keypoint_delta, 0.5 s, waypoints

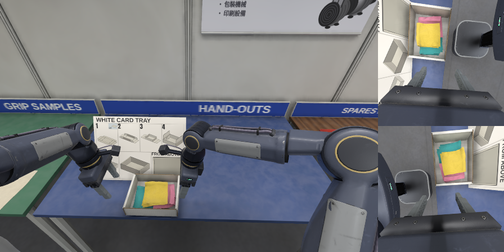R -22 531 364, -22 98 0, 0 0 100, 72. L -269 532 363, 21 98 0, 0 0 -100, 72. Base. Camera 1512, 0 61 80, 100 0 0

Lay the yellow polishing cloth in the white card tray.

R516492482507501497505500506 L481492483500500495500500504
